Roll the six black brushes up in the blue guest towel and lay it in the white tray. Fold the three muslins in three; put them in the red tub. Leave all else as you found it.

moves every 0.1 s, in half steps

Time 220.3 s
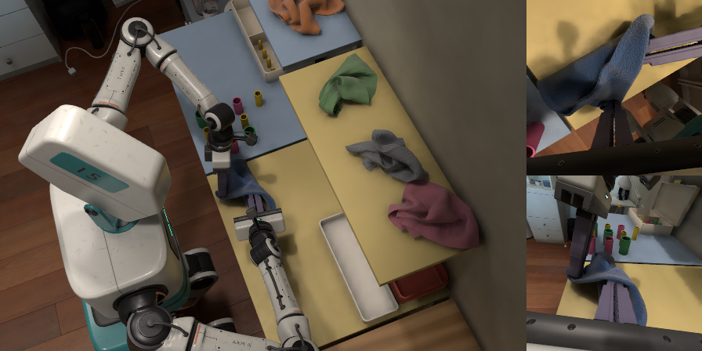C562 R456864432483547587598500520003e487808305 L434869434490593465510466407004e389780505

L512522502
L507514501
hold
hold
hold
R500498500500500500510
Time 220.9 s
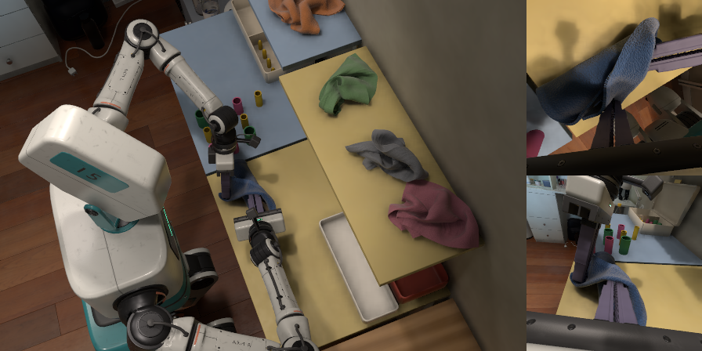C562 R456864432483547587598500520003e486809305 L436872434490593465510466407004e391781504

hold
hold
hold
hold
hold
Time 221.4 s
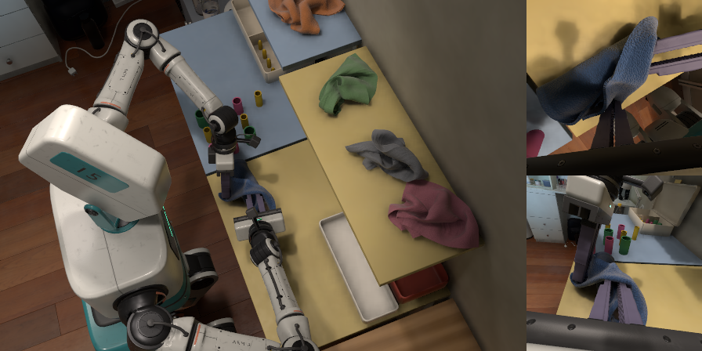C562 R456864432483547586598500520013e487809305 L436872434490593465510466407004e391781504

hold
hold
R501500498 L500502500
R503496490 L497504500
R503492481 L496504499
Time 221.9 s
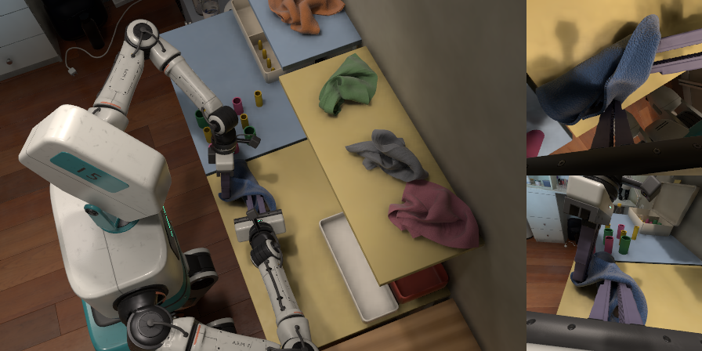C562 R457864430483547586598500520013e487808304 L435872434490593465510466407004e391781504

R504490477 L493504499
R505492478 L493506499
R505492478 L493506499
R504492477 L494506498
R504492477 L494506498
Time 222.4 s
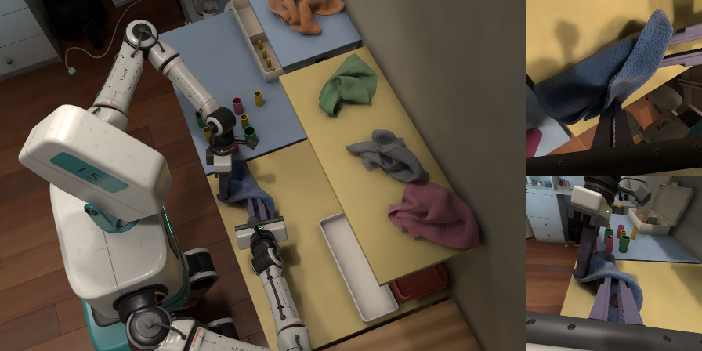C562 R458861424483547587598500520013e486804298 L434873433490593465510466407004e390782505

R505492478 L493506499
R503492479 L493506499
R504490477 L493508499
R506486471497500500500 L493508499
R507482467493500499500
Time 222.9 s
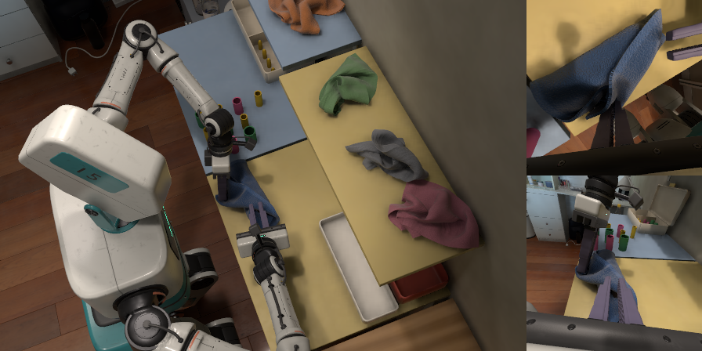C562 R459858417483548586598500519013e486798292 L433874433491593465510466407004e389782505

R507480467493500499500 L493506499
R506480465493500499500 L493508499
R507480464491500498500
R507480464491500498500 L493508499
R507478467491500498500 L493510499
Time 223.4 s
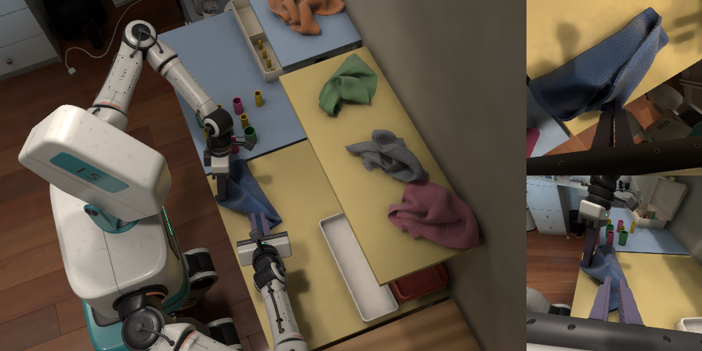C562 R461853407484555582598500519013e484782287 L432874433491593465510466407004e389782505

R506480468493500499500 L493510499
R504488480494500500500
L493510499
hold
hold
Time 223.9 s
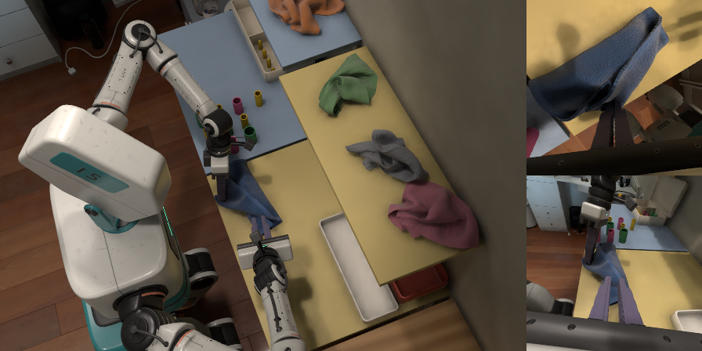C562 R462850404484557581598500519013e483772286 L432874433491593465510466407004e389782505

hold
hold
L493508499500500503512
L493506499500500503524
L494504500
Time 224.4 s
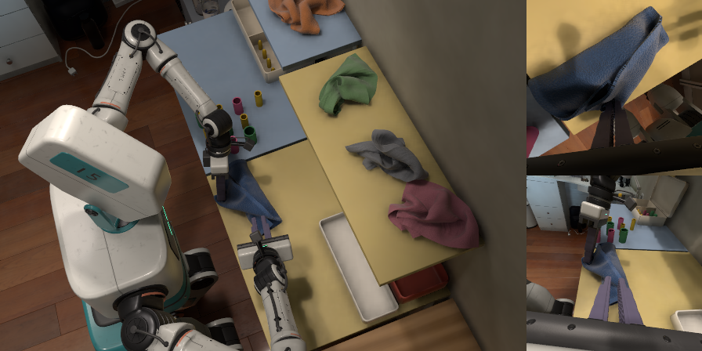C562 R462850404484557581598500519013e483772286 L432874433491593465510466407004e389782505

L496504502499500502536
L497502500
L497500503502500501538
L499492507507498501500
L501478508513498498500
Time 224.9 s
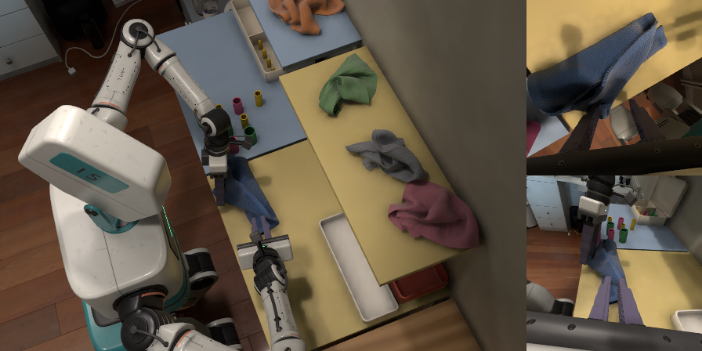C562 R462850404484557581598500519013e483772286 L432871433491594467511468406060e388781505

L505460504512498495500e505470494
L510446501514498493500
L517444501515498495500
L523448504515498495500
L532454506515498495500
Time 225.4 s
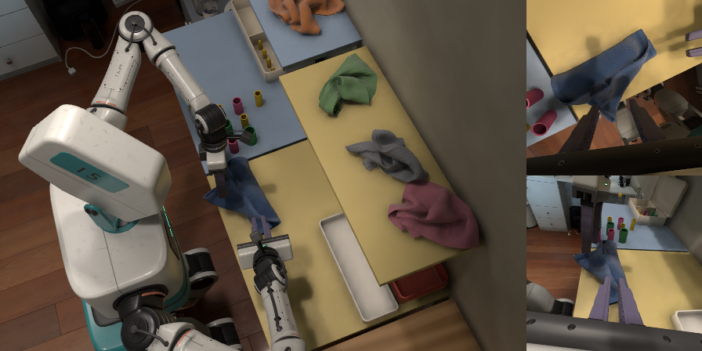C562 R462850404484557581598500519013e483772286 L435859434497598479511480403060e391772503

L539458507515500495500
L543460508514500496500
L542464509512498495500e529466478
L526478506
L507494501503500500500
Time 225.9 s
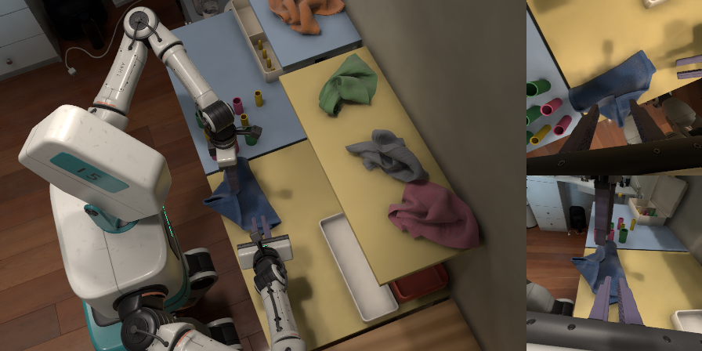C562 R462850404484557581598500519013e483772286 L445849436501600491511491401060e398764499

hold
hold
hold
hold
hold
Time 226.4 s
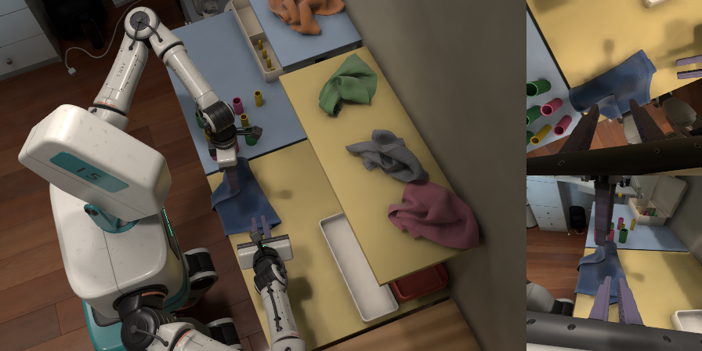C562 R462850404484557581598500519013e483772286 L445849436501600491511491401060e398764498

hold
hold
hold
hold
hold
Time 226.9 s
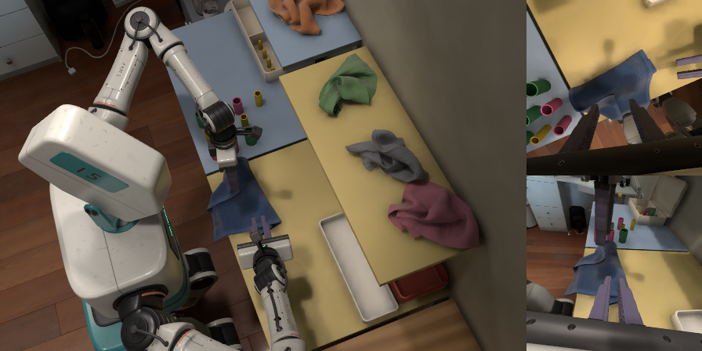C562 R462850404484557581598500519013e483772286 L445849436501600491511491401060e398764498

hold
hold
hold
hold
hold
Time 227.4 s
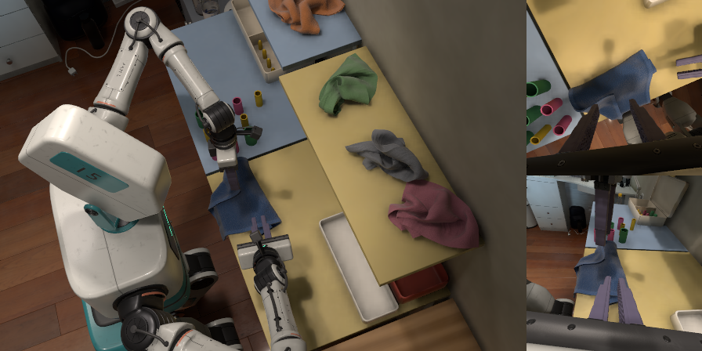C562 R462850404484557581598500519013e483772286 L445849436501600491511491401060e398764498

hold
hold
hold
hold
hold
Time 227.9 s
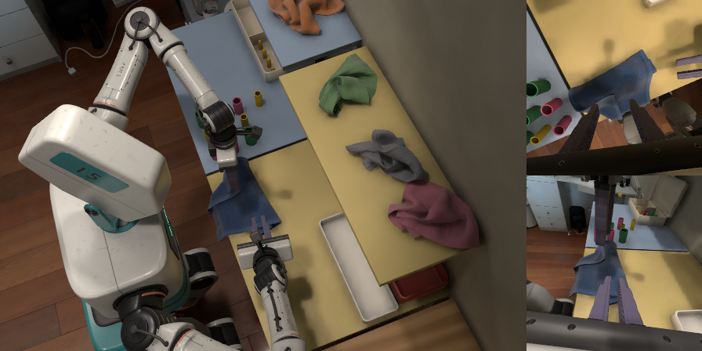C562 R462850404484557581598500519013e483772286 L445849436501600491511491401060e398764498

hold
hold
hold
hold
hold
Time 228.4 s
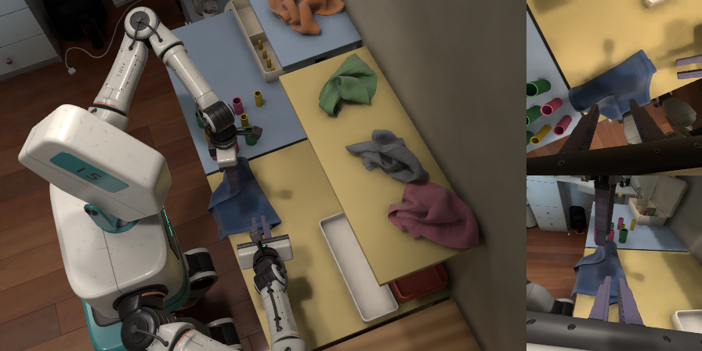C562 R462850404484557581598500519013e483772286 L445849436501600491511491401060e398764498

hold
hold
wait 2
Re498514496
Re498522490
Re498522487
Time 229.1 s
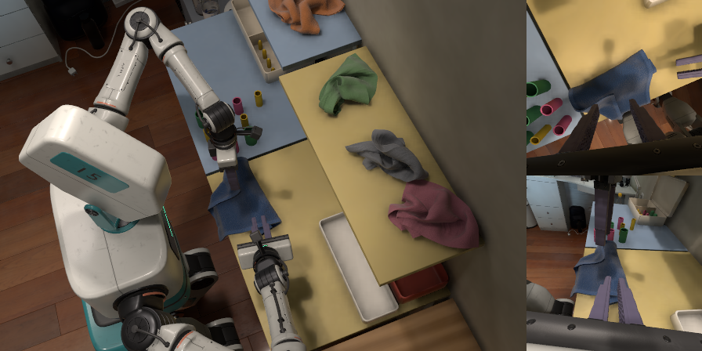C562 R462850404484557581598500519013e483775285 L445849436501600491511491401060e398764498

Re498524487
Re496534483
R500500500e494542482
Re493546478
Re493548481
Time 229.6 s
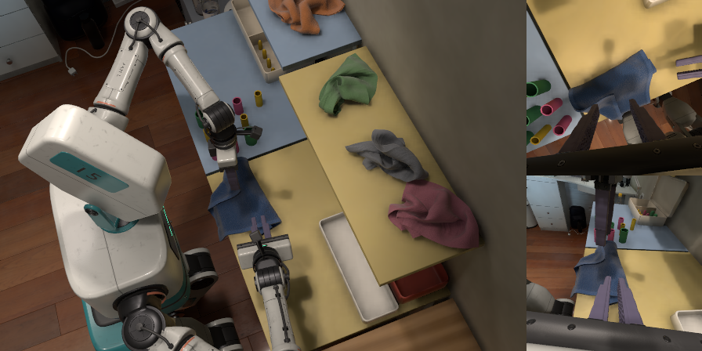C562 R462850404484557580598500519013e481784280 L445849436501600491511491401060e398764498

R498504512494498498540e502538501 L494500513497500500500
R491514535485492496540 L476498540491500498500
R487520552477490493540 L463498563486500498500
R485520558474490491540 L456500570486500498500
R486520556474490491540 L456498567486500498500
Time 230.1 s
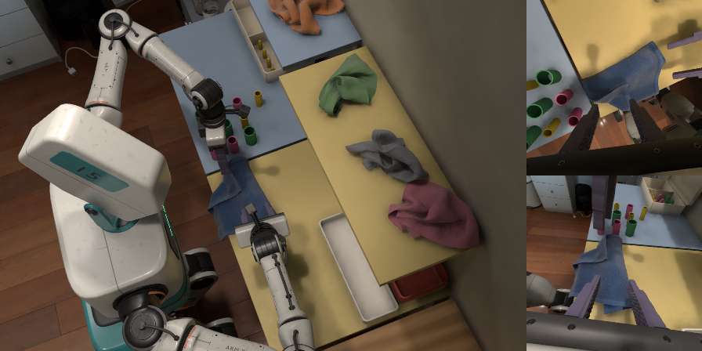C562 R459855415482571568596499527053e488786296 L437849449503598481511481402060e378772505

R487522555474488491538 L457496566486500498500
R489522556474488491500 L459498567487500500500
R490520555474490491500 L459498567487500500500
R489518553475490492500e491478613 L466498552489500501500
R487518555475490492500 L482500527494500500500
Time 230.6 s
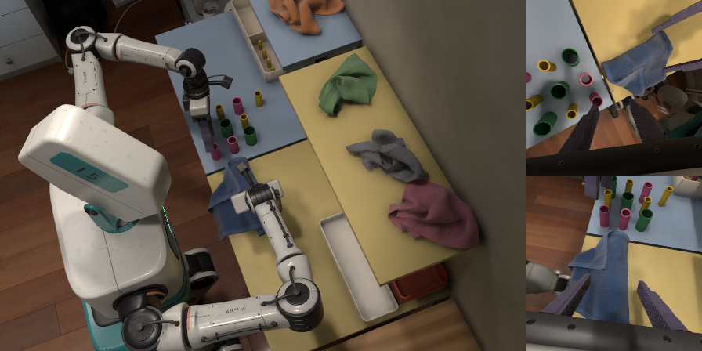C562 R456860429482586548593499536092e490781327 L427848464504595469511469405060e352785505

R489516543480492493500
R495508522490496497500 L500500500
hold
hold
hold
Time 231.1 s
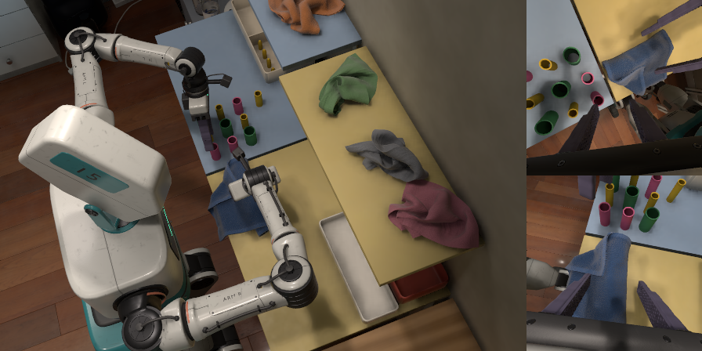C562 R454862434483590539592500540092e487780339 L426848465504595469511469406060e351785505

R500520494500500500508
R498540490
R496550489
R496546489
R497534495
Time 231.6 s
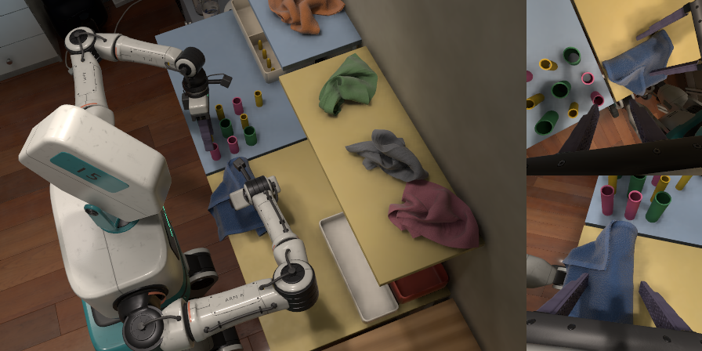C562 R454872432483591539592500540100e487785338 L426848465504595469511469406060e351785505

R497522503
R498518506e497504510
R496516507
R496508515
R492502519
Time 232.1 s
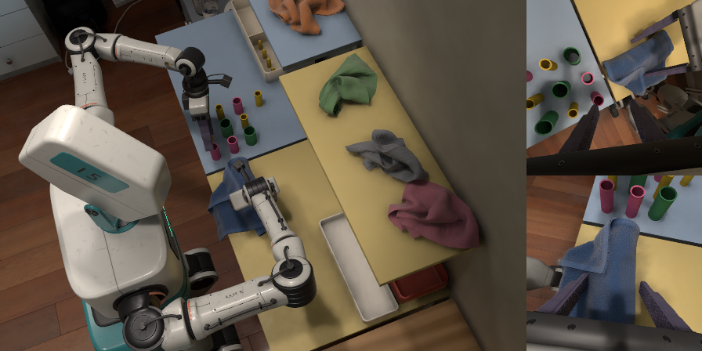C562 R453876434483591539592500540100e486788341 L426848465504595469511469406060e351785505

R490500521
R490500521
R489500522
R489500522
R490500521
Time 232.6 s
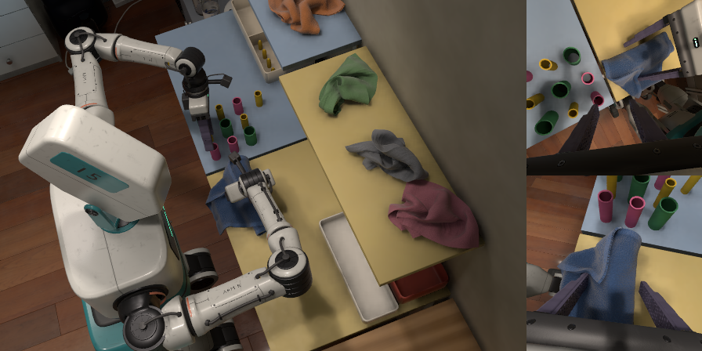C562 R450876440483591539592500540100e484789347 L426848465504595469511469406060e351785505

R492500522
R491500523
R490500521
R494498513
hold
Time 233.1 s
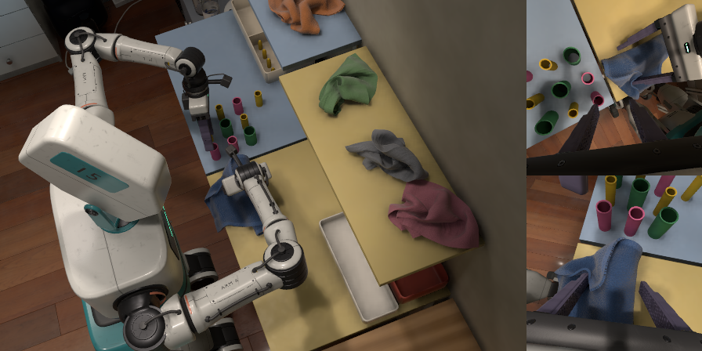C562 R448876445483591539592500540100e482790352 L426848465504595469511469406060e351785505

hold
hold
hold
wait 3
R494498508500500500507
R487494515500500500514
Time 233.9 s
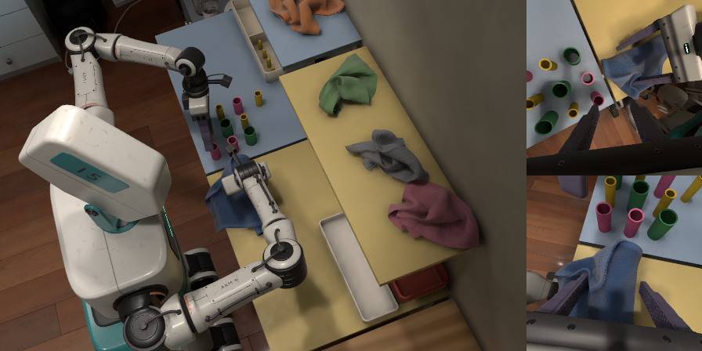C562 R447875446483590539592500540100e482790352 L426848465504595469511469406060e351785505

R484492518e489492522
R484492518500500500520
R487492518
R486490520500500500506
R487488518
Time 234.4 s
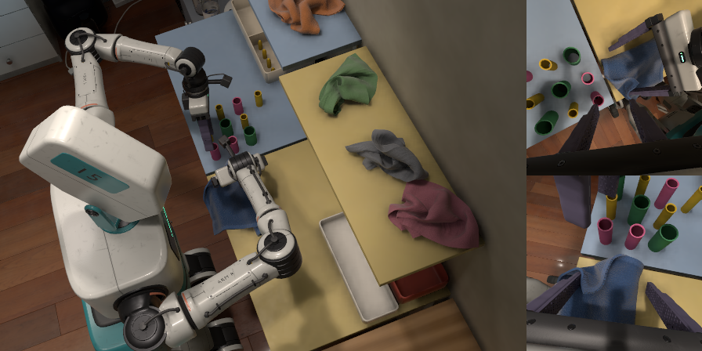C562 R443873451483591539592500540126e479789357 L426848465504595469511469406060e351786505

R487488518
R492494512
hold
R500500500
hold
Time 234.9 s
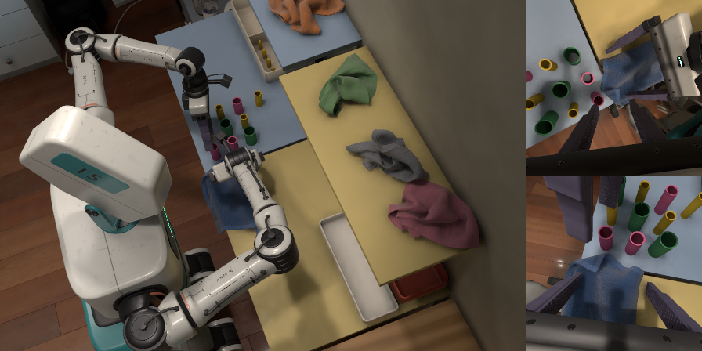C562 R441872453483591539592500540126e478789360 L426848465504595469511469406060e351786505

hold
hold
hold
hold
hold
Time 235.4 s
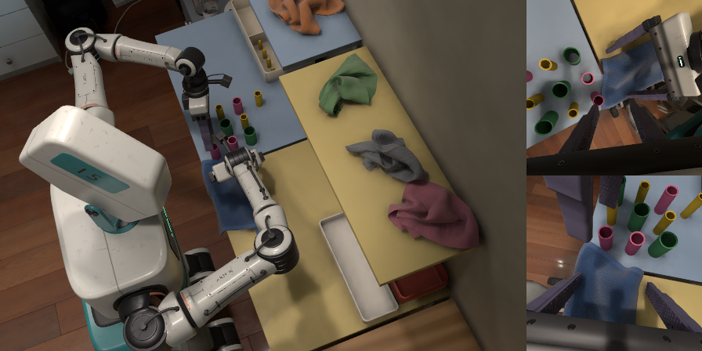C562 R441872453483591539592500540126e478788359 L426848465504595469511469406060e351786505

hold
hold
hold
hold
hold
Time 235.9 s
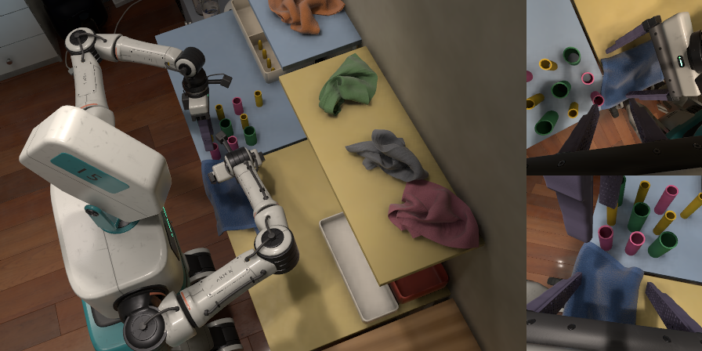C562 R442872453483591539592500540126e478788359 L426848465504595469511469406060e351786505

hold
hold
hold
hold
hold
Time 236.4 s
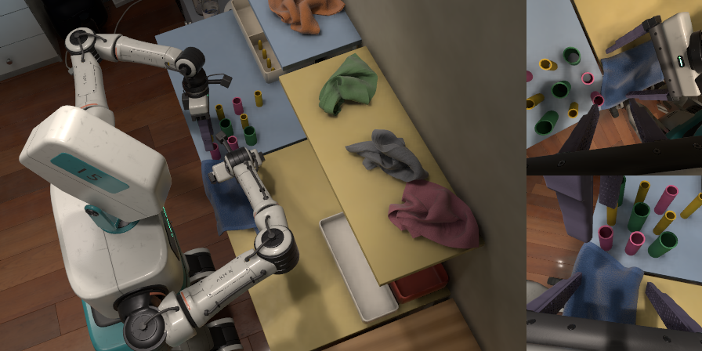C562 R442872453483591539592500540126e478788359 L426848465504595469511469406060e351786505

hold
hold
hold
hold
hold
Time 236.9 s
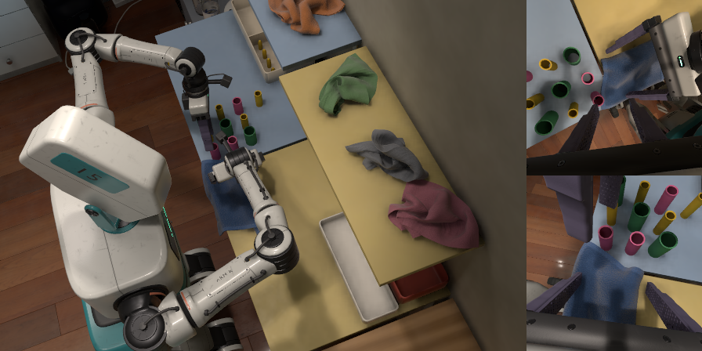C562 R442872453483591539592500540126e478788359 L426848465504595469511469406060e351786505

R510502482500500500491
R520504467500500500482
R525504461
R524506463500498500477e519492466
R518510473
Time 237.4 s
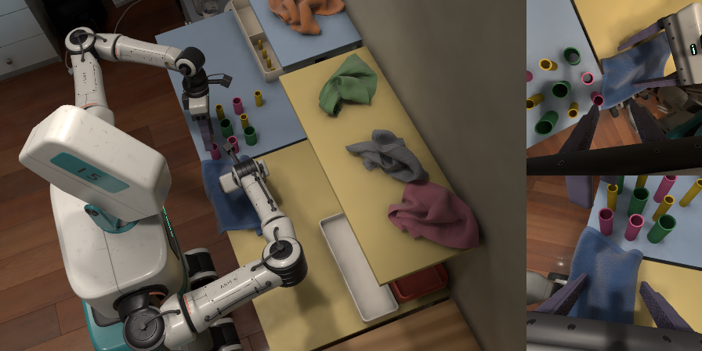C562 R447873445483590539592500540103e482788352 L426848465504595469511469406060e351785505

R512512486500500500495
R508514494
R508514496500500500493
R507510498
R504502498500500500492
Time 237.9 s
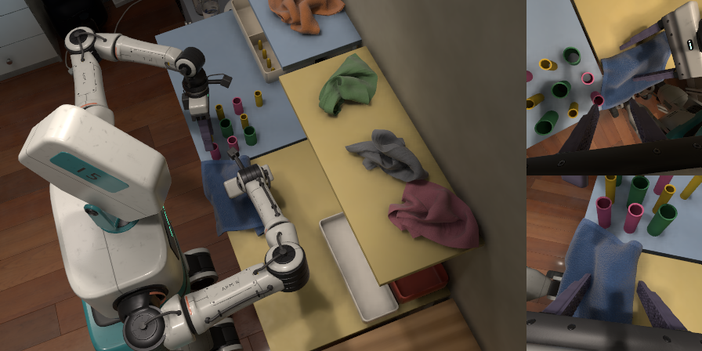C562 R449876443483590539592500540083e483789350 L426848465504595469511469406060e351785505

R503500500
R502500501498500499490
R502500501498500499490
R502498501500500500494
R502500501
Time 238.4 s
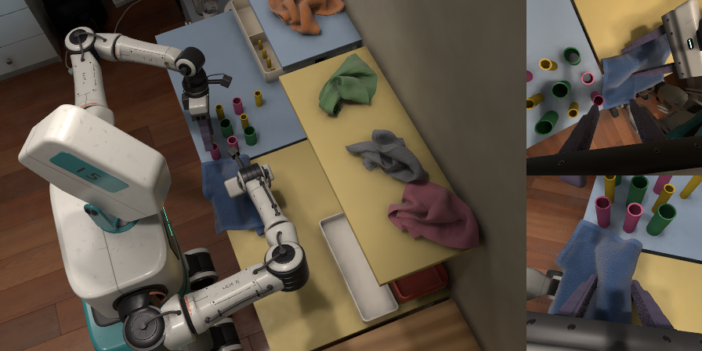C562 R449876443483591539592500540067e483789350 L426848465504595469511469406060e351785505

R503500503
hold
hold
R500500500
hold
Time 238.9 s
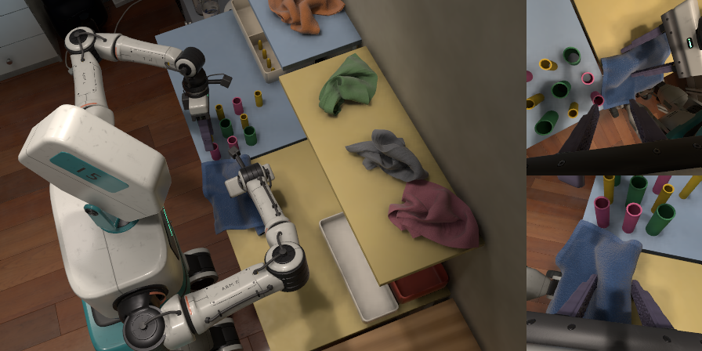C562 R450876444483591539592500540067e483789350 L426848465504595469511469406060e351785505

hold
hold
R500500500500500500497
hold
hold
hold
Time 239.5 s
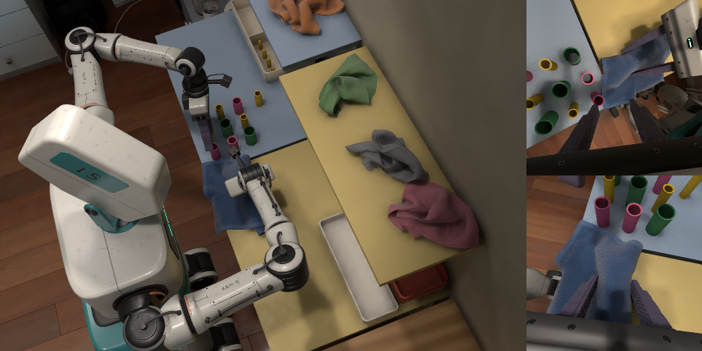C562 R450876444483591539592500540064e483789350 L426848465504595469511469406060e351785505

R500500500500500500497
hold
R501502498500500500497
hold
R500502500500500500497
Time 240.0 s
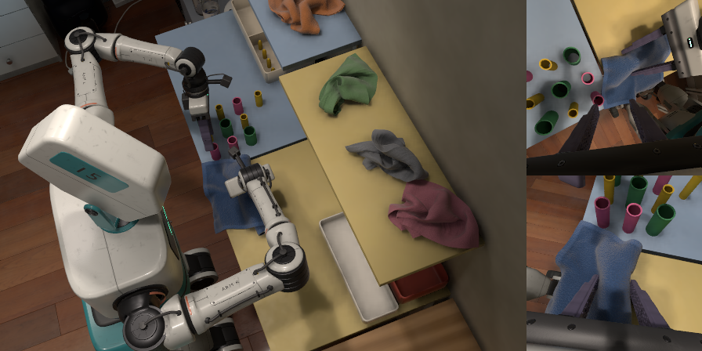C562 R450876444483590539592500540059e483789350 L426848465504595469511469406060e351785505

hold
hold
hold
hold
R503502500500500500496
hold
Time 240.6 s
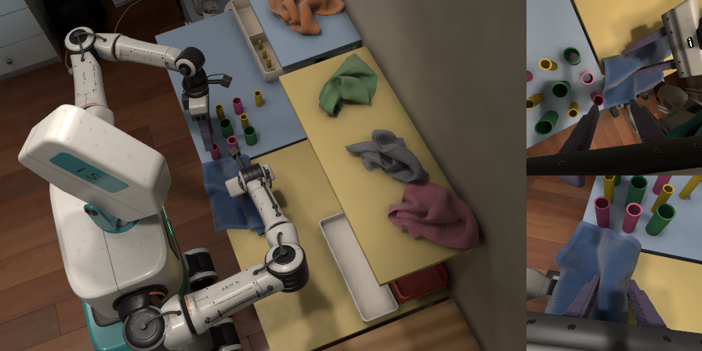C562 R450876444483590539592500540055e483790350 L426848465504595469511469406060e351785505

R500502500500500500496
hold
R500500500500500500496
hold
R501494498498500499496
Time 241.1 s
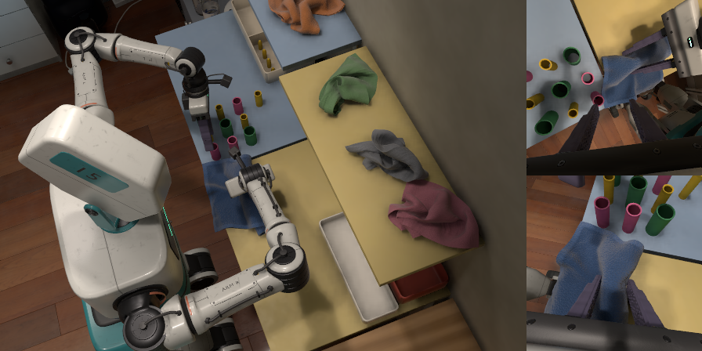C562 R450876444483590539592500540049e483790350 L426848465504595469511469406060e351785505

R504490495
R502488494
R504486493500500500496
R506480490
R509478487500502500496
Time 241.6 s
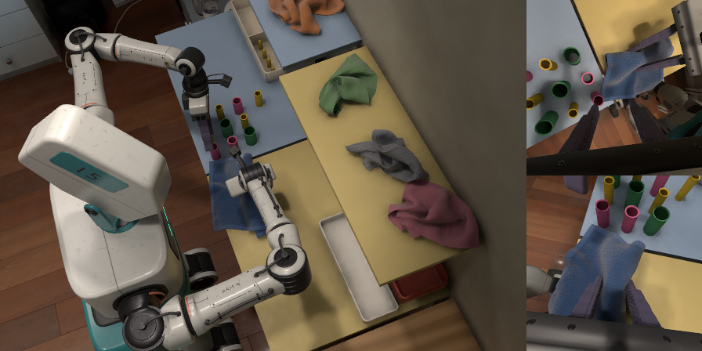C562 R451872442483591539592500540045e484787348 L426848465504595469511469406060e351785505

R509476487
R508476488500500500496
R504484493
R501494498500500500496
hold
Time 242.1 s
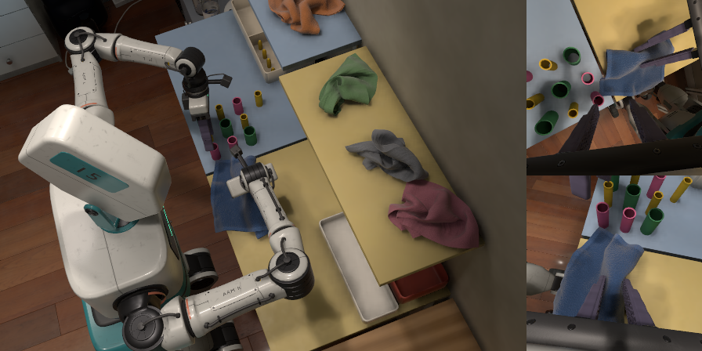C562 R452867439483591539592500540034e485784344 L426848465504595469511469406060e351785505

R502500501500500500496
hold
R500500500500500500496
hold
R500500500500500500496
